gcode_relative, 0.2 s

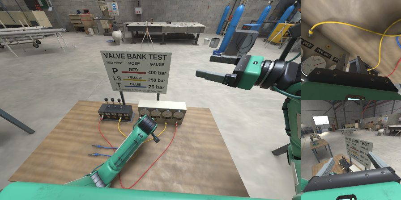R 462 -168 564, 62 78 -13, 79 -61 8, 110. L 502 61 114, 47 15 -87, -49 87 -12, 34. Base. Camera 137 3 705, 73 4 -68, 5 -100 0

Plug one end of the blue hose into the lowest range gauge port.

T2 G91 G1 X-14.8 Y43.4 Z-0.1 A0.5 B0.7 C8.1 S34.4
